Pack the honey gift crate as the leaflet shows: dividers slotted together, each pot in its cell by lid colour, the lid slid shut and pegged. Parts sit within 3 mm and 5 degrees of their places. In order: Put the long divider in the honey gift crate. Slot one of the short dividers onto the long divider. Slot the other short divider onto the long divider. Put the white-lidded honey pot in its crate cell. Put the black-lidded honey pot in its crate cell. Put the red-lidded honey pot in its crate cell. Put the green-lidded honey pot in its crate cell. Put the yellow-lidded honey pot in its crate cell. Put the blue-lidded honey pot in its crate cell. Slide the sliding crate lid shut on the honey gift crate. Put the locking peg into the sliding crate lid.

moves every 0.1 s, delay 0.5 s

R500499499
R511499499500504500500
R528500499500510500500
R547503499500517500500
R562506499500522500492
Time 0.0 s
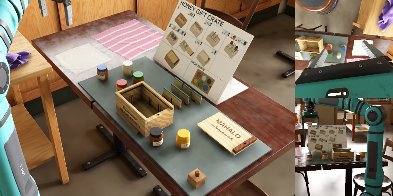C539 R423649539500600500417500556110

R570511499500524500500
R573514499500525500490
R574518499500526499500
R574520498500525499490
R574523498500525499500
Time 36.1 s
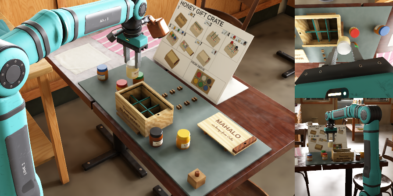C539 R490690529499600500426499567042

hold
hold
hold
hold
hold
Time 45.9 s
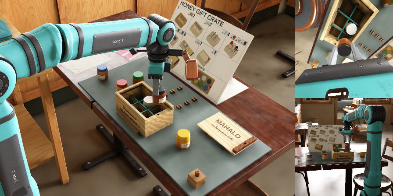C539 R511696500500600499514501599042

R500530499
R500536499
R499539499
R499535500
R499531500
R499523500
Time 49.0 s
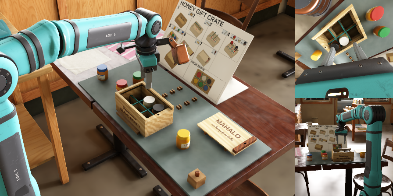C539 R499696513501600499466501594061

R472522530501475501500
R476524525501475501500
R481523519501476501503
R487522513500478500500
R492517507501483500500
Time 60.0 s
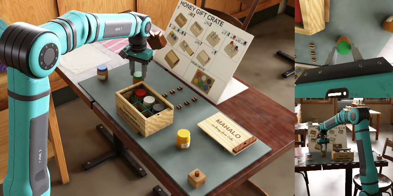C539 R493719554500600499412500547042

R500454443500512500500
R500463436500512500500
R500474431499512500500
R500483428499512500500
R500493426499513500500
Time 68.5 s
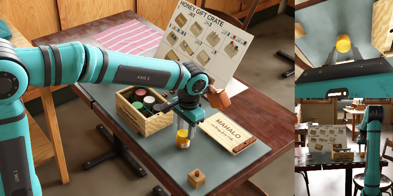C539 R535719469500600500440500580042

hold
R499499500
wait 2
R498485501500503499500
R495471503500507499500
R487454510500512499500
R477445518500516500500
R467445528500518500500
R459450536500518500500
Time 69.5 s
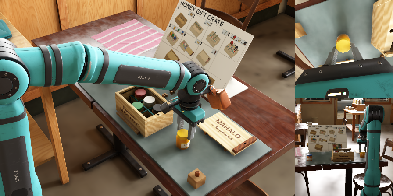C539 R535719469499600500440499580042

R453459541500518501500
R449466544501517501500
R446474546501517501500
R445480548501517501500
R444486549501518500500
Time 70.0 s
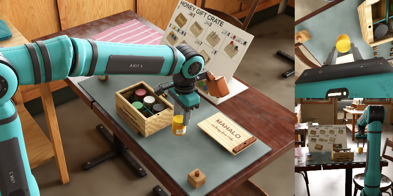C539 R529702475500600500456500590042

R444492550500518501500
R444501548500520501500
R448508545501521501500
R459515535501521501500
R472518524501519501500
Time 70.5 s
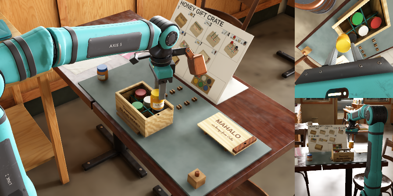C539 R511691491500600500476500597042

R484515513501513501500
hold
R497503501500503500500
hold
hold
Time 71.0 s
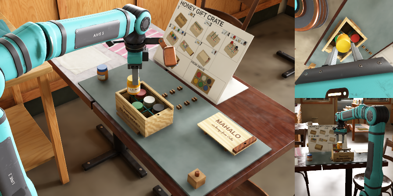C539 R491692510500600500503500600042

hold
hold
hold
hold
R500498499
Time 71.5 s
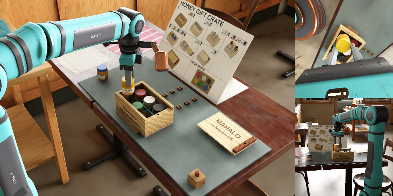C539 R487696513500600501515499599042

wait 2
R500503499
R500509499
R500520499
R500530499
R499537499
R499539499
R499535499
R499530499
R499523499
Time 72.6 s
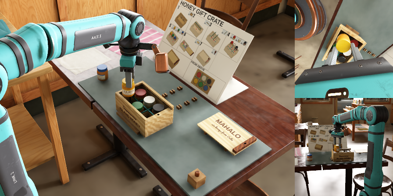C539 R487699513500600501514499599042

R499516499
R500509499
hold
hold
hold
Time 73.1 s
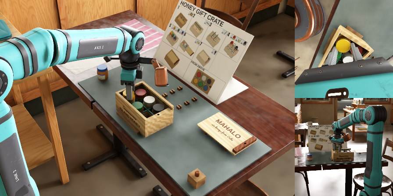C539 R487714513500600501514499599042

R499500500500500500510
R499500500500500500503
R499491499
R499476499
R499459500500499500500
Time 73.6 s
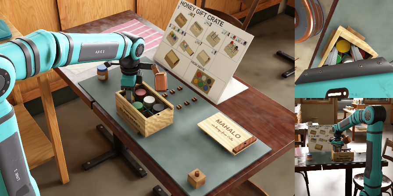C539 R487717513500600501514499599042

R499446501500497500500
R493449512500493500505
R483464529500488500500
R473483546500485500508
R466497558499484500500
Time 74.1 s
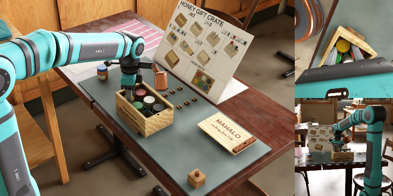C539 R487714513500600501514499599045

R463505563500485500505
R462509564500486500500
R461513564500487500504
R462515564500488501500
R462517564501487501503
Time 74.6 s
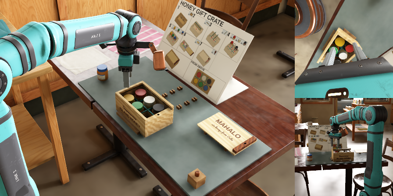C539 R482699522500600501502499600054

R463519564501486501500
R466521557501485500500
R473522545501485500500
R482519530501487500500
R490512516
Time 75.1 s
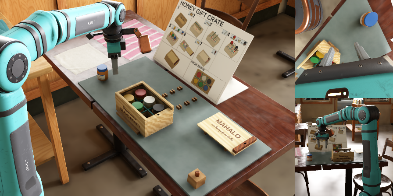C539 R468703547500600499483501599066

hold
hold
R500499499
hold
hold
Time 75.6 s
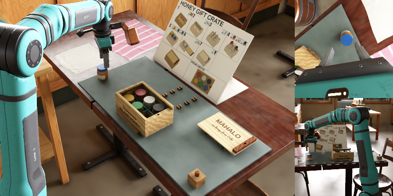C539 R458711566501600500466501594066

hold
hold
R501498499
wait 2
R501507498
R500516498
R500520499
R500518499
R500511499
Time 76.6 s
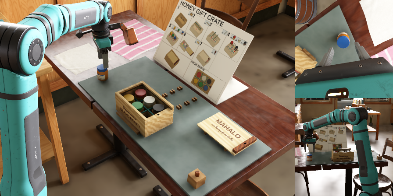C539 R457712568500600500463500593066

hold
hold
R500499499500500500460
R500499499500500500460
R500499499500500500460
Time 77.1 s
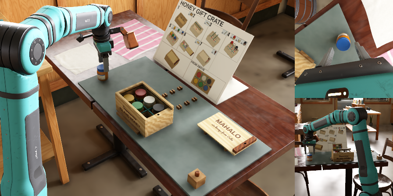C539 R457718567500600500463500593066

R501499499500500500460
R501499499500500500490
R501499499500500500490
R500499499500500500490
hold
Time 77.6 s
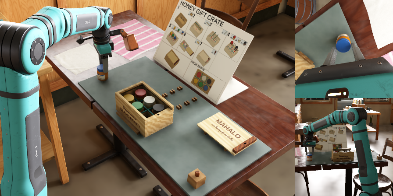C539 R457719567500600500463500593042

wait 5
R501488498501497500500
R502477496501494500500
R508463486501488500500
R515456474500482500500
R524456461500479500500
R530460451500478500500
R534466444500479500500
R536471440499480500500
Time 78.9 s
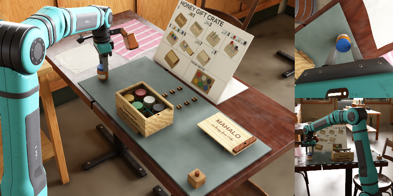C539 R457716567500600500460500591042

R537474438499481500500
R538478437499482500500
R538481437500483500500
R539483436500483499500
R539486435500483499500
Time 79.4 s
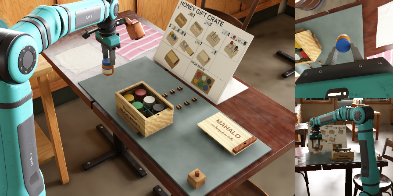C539 R467701551500600501436499577042

R539488435500482499500
R539492435499481499500
R539495436499480499500
R537501439499478499500
R533506445499477500500
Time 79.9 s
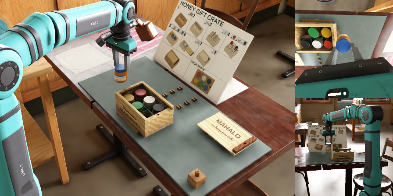C539 R480694529499600501421499561042

R525511458499478500500
R517514471499480500500
R509511485
R504506493500492499500
hold
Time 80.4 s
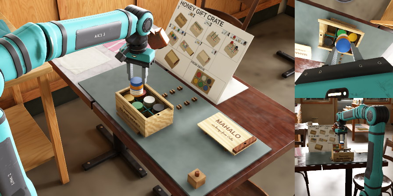C539 R497691502500600501406500535042

hold
R499498499500500500500
hold
R499499500
R499503500
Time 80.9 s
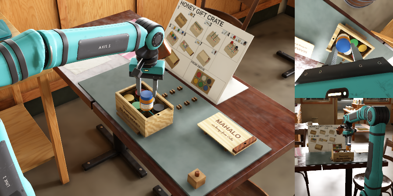C539 R503695493500600500401500515042

R499509500
R499520499
R499530499
R499537499
R499539499
R499535499
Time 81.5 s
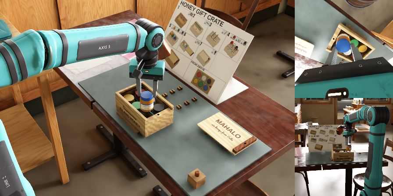C539 R503697493500600500401500514042

R499530499
R499523499
R499516499
hold
hold
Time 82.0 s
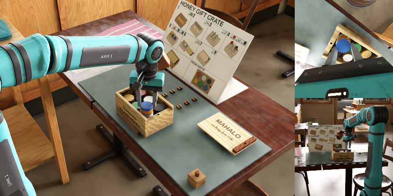C539 R502710493500600500401500514042

R500500500
hold
hold
R500500500500500500510
R499500499500500500503
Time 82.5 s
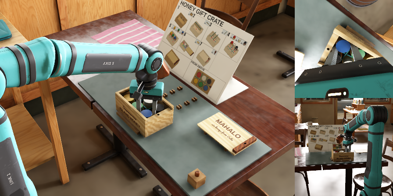C539 R502717492500600500401500514042

R499492499
R499478499
R500460500
R500446499500501500500
R508445497500506500500
R522455491500513500500
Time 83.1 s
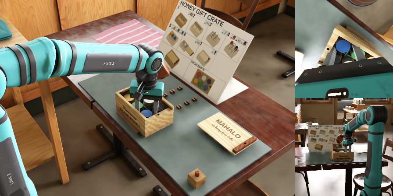C539 R502717493500600500401500514045

R540471485500517500497
R554486480500519500500
R563496478500517500500
R566502476500516500500
R567506475499514499500
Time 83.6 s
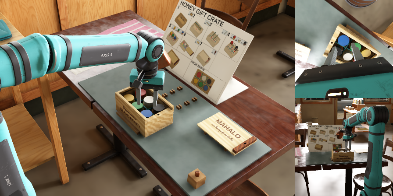C539 R504701492500600500401500517045

R568509475499513499500
R568512475499513499497
R568514476500512499500
R567516476500512499497
R566518476500512499500
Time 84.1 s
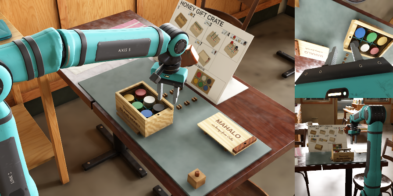C539 R525697485499600501408499540042

R566519476499513499500
R565521476499513499500
R564524477499515499500
R562528478500516499500
R554530481500517500500
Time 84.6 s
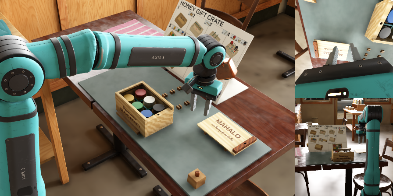C539 R552702475500600500416499555038

R541530485500517500500
R526524490500514499500
R513515495
hold
hold
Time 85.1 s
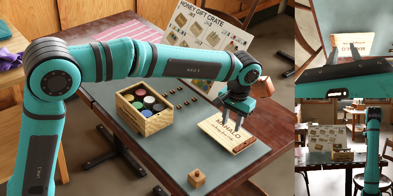C539 R575710467500600500427500569038

hold
hold
hold
hold
R498498500
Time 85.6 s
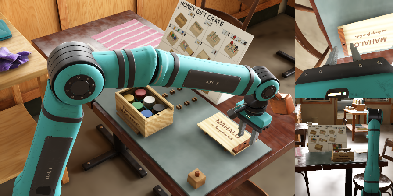C539 R586719463500600500440500580038

R497498501
hold
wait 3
R499508500
R499516500
R499521500
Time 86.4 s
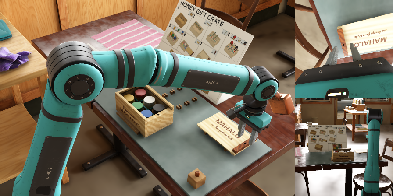C539 R586719463500600500440500580038

R499518499
R499511499
hold
hold
R499499500500500500462
hold
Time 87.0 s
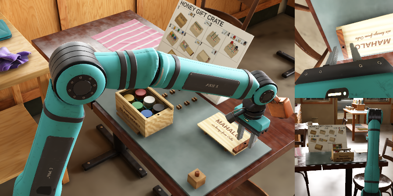C539 R586725463500600500440500580038

hold
hold
hold
hold
hold
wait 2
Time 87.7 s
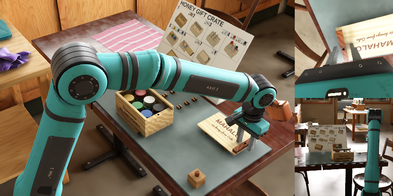C539 R586726463500600500440500580038

hold
R495488497
R489477494
R476469485
R462467477
R449473471
R442478468
R437484469
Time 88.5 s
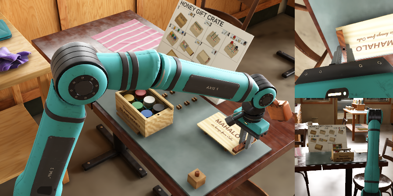C539 R586725463500600500440500580015

R435488472
R434491479
R435493487
R445496500
R458497509
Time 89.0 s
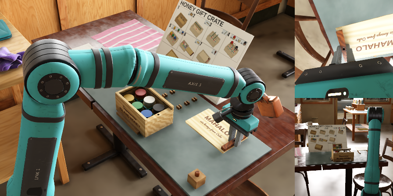C539 R572715455501600500440500580015

R475498511
hold
hold
hold
R498499500
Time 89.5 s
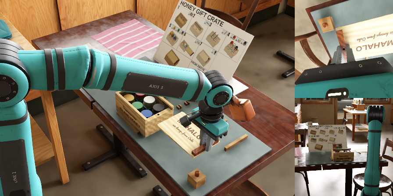C539 R547712448501600500440500580015

hold
hold
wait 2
R498498501
R498498502
R497498502
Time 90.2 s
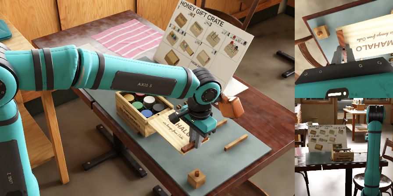C539 R541712450500600500440500580015

R497499503
R496499504
R495499505
R495498505
R495498504
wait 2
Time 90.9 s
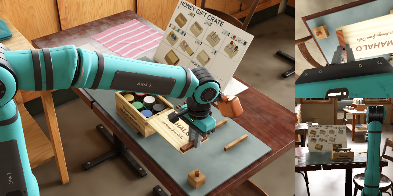C539 R540712451500600500440500580015

hold
hold
R490499513
R480499526
R470498538
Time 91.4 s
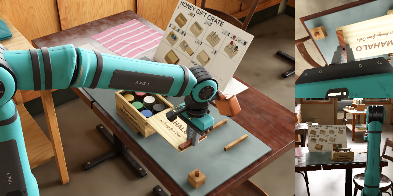C539 R539712453500600500440500580015

R466498543
R464499545
R464499545
R463499546
R464499545
R466499543
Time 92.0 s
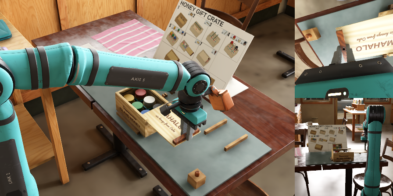C539 R532712462500600500440501580015

R469499539
R476499530
R484499520
hold
hold
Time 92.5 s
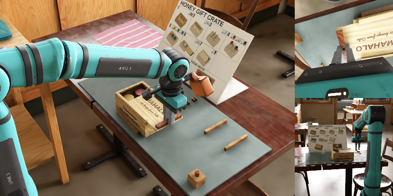C539 R520712479500600500440500580015

R498498501
hold
hold
R499499500
hold
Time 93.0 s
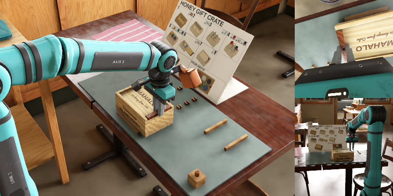C539 R513712488500600500440500580015

hold
hold
R499499500500500500500
hold
hold
hold
R499499500500500500515
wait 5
R499496499
R499485499
R501474496
R507467483
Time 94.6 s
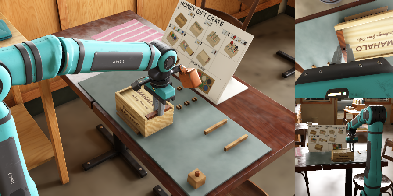C539 R513712488500600500440500580030

R515468467
R523475452
R527484443500500500503
R529494439
R530500437
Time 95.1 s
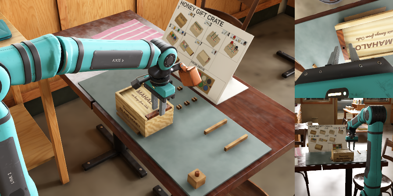C539 R513708488500600500440500580030

R530505436
R530508435
R530511436
R529514437
R529519439
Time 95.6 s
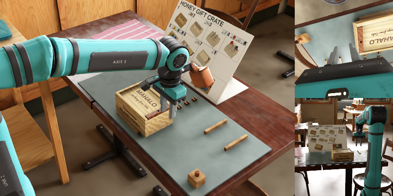C539 R522700469500600501440499580033

R527523442
R522528452
R515528465
R508521480
hold
